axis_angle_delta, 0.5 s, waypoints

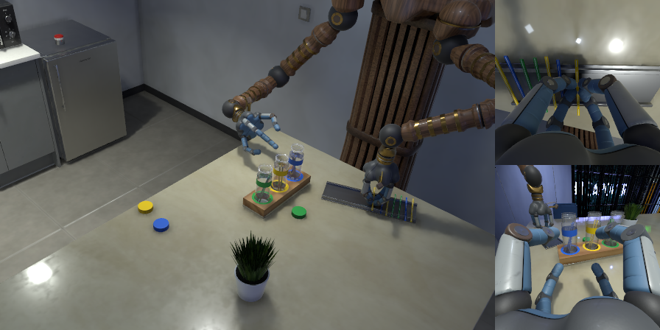R 645 -174 129, 28 96 0, 68 -20 -70, 97, tips 0 -58 179, 59 0 179, 0 58 179, -59 -1 179. L 547 276 28, 0 0 -100, 93 -37 0, 8, tips 0 14 178, 14 -1 178, 1 -13 178, -14 2 177. Base. Camera 1910 758 1123, -63 -51 -58, -66 75 6

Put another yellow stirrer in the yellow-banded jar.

right position: -0.1 0.0 0.0; gripper: 9.8; thumb: 0.0 -0.1 -0.1; index: 0.0 0.1 -0.1; middle: 0.0 0.1 0.0; ring: 0.0 0.0 0.0
left position: 2.5 -3.1 10.8; rotation: 0.07 -0.95 -0.32 14.8; gripper: 0.0; thumb: 0.0 -0.6 -0.3; index: -1.0 0.3 -0.6; middle: -0.2 1.0 -0.6; ring: 0.9 -0.3 -0.4
base: 0.0 0.0 0.0
